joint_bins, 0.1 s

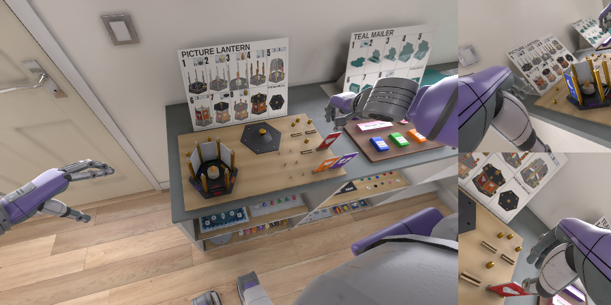R joints 112 99 -122 122 -149 53 -123, 364 -477 985, 1 -26 -97, 97 -24 7, 23, tips 15 28 125, 23 66 126, 7 65 125, -10 40 66. L joints 3 32 16 119 85 -72 -35, 366 207 994, 12 -45 -88, -67 62 -41, 96, tips 15 12 123, 21 -106 124, 4 -106 125, -13 -107 122. Torso joints 515. Base. Head -21 55. Camera 98 -26 1400, 54 -20 -82, -35 -94 0

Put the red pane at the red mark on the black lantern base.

124 128 125 120 126 113 123 60 128 128 128 128 128 128 128 128 128 128 128 128 128 128 128 128 128 128 128 255 128 128 128 128 128 128 128 128 128 128 128 128 128 128 128 128 128 128
